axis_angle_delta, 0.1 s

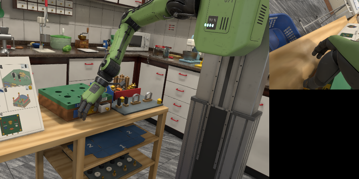R 260 -438 838, -4 -32 -95, 95 28 -14, 68, tips 16 6 124, 24 89 126, 6 88 126, -10 40 66. Base. Camera 777 290 1225, -71 -65 -28, -69 71 12

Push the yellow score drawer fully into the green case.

position: -0.1 0.0 1.6; rotation: -0.61 0.72 -0.33 4.5; gripper: 6.9; thumb: -0.2 -0.1 0.0; index: 0.0 0.0 0.0; middle: 0.0 0.1 0.0; ring: 0.0 0.0 0.0
base: 0.0 0.0 0.0
